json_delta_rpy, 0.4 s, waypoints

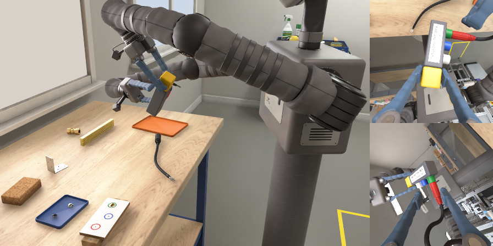R 486 -211 243, -66 74 13, -45 -25 -86, 48. L 442 -75 327, -57 5 -82, -44 -86 25, 43. Camera 429 963 619, -5 -92 -39, -100 4 2

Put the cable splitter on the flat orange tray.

{"right": {"position": {"x": -7.8, "y": 27.3, "z": -6.2}, "rotation": {"roll": -20.6, "pitch": 19.2, "yaw": 2.1}, "grip": 0.71}, "left": {"position": {"x": -14.7, "y": 13.7, "z": -20.4}, "rotation": {"roll": -2.3, "pitch": 0.6, "yaw": -4.4}, "grip": 0.27}}
